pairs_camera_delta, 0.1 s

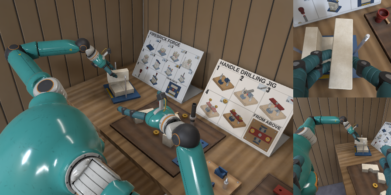R -16 18 910, -51 -37 78, 86 -28 43, 126, tips 0 -75 146, 12 74 147, -12 74 147. L -175 -128 1491, 58 53 61, 33 53 -78, 26, tips 0 21 145, 12 -22 147, -12 -22 146. Base. Camera 895, 0 -82 -57

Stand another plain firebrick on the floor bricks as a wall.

R: position x=+0 y=+0 z=+0 | L: position x=+5 y=+24 z=+17 rotation rx=+0.0 ry=-2.9 rz=-2.0 grip=-15 thumb thumb_x=+0 thumb_y=-25 thumb_z=-11 index index_x=+0 index_y=+22 index_z=-8 middle middle_x=+0 middle_y=+21 middle_z=-8
